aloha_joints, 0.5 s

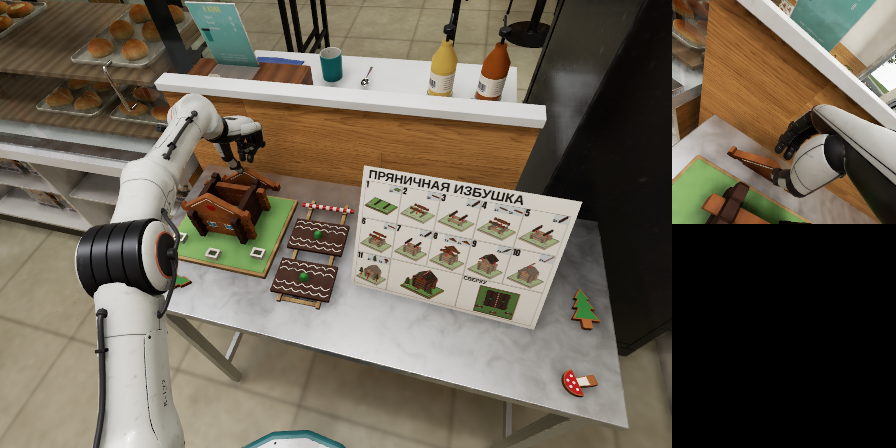R joints -4 53 53 -31 47 19, 905 33 101, 0 1 -100, 96 -29 0, 26, tips 21 43 177, 34 90 178, 9 90 178, -14 57 94, -31 55 84. Torso joints 528. Base. Camera 96 -279 837, 60 5 -80, -3 -100 -9
[-0.069, 0.923, 0.930, -0.542, 0.817, 0.340, 0.19, 0.021, 0.043, 0.177, 0.034, 0.090, 0.178, 0.009, 0.090, 0.178, -0.014, 0.057, 0.094, -0.031, 0.055, 0.084, 0.528, 0.000, 0.000, 0.000]

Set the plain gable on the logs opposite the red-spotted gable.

[-0.068, 0.921, 0.960, -0.540, 0.769, 0.363, 0.19, 0.021, 0.043, 0.177, 0.034, 0.090, 0.178, 0.009, 0.089, 0.178, -0.014, 0.057, 0.094, -0.030, 0.056, 0.084, 0.528, 0.000, 0.000, 0.000]
